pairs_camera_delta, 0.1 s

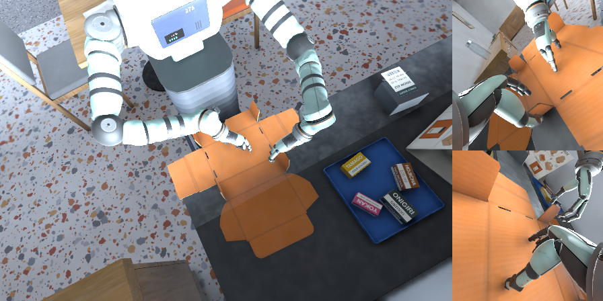R 47 -16 970, 13 38 92, 93 28 -24, 59, tips 13 -10 102, 13 86 105, 5 37 62. L 192 6 873, 11 38 92, 86 -49 10, 50, tips 13 -11 104, 17 -68 105, 4 -80 104. Base. Camera 1682, -12 -38 -92

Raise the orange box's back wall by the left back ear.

R: position x=-1 y=+3 z=+7 rotation rx=+0.0 ry=-0.5 rz=-0.3 grip=-15 thumb thumb_x=-4 thumb_y=+5 thumb_z=+0 index index_x=+3 index_y=-13 index_z=+3 middle middle_x=+1 middle_y=+0 middle_z=+0 | L: position x=+2 y=+9 z=+13 rotation rx=-0.1 ry=+0.1 rz=-0.1 grip=+2 thumb thumb_x=-1 thumb_y=+0 thumb_z=+0 index index_x=+0 index_y=+0 index_z=+0 middle middle_x=+0 middle_y=-5 middle_z=+2 | base forward=+0 left=+0 turn_left=+0.0
